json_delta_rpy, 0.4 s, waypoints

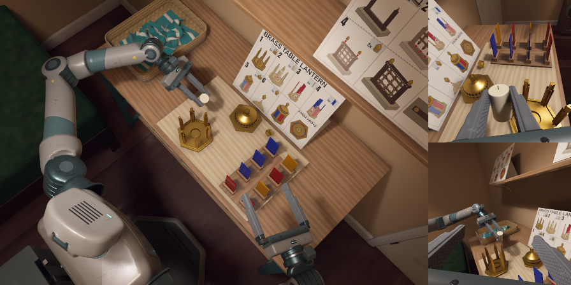R 474 -178 1197, 37 93 -7, 86 -37 -36, 128. L 607 253 999, 23 -75 -62, -95 -30 0, 36. Base. Camera 212 -248 2166, 25 27 -93, 75 -67 0

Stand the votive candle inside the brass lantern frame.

{"right": {"position": {"x": 0.3, "y": -0.1, "z": -0.1}}, "left": {"position": {"x": -37.4, "y": -12.5, "z": 15.6}, "rotation": {"roll": -11.8, "pitch": -3.7, "yaw": -25.1}, "grip": 0.23}, "base": {"forward": 0.0, "left": 0.2, "turn_left": 0.0}}
